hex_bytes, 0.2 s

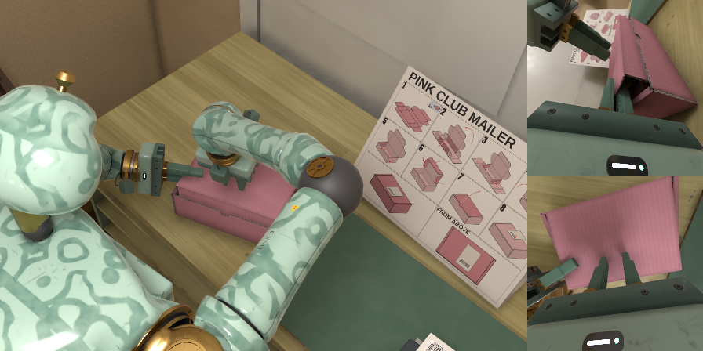R -61 996 791, 8 98 20, 92 0 -39, 26. L -140 1025 830, 99 13 -6, -14 98 -15, 6. Base. Camera 1118, 0 78 63, 100 0 0

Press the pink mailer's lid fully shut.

800800800800800800C44800800800800800800FF7800800800
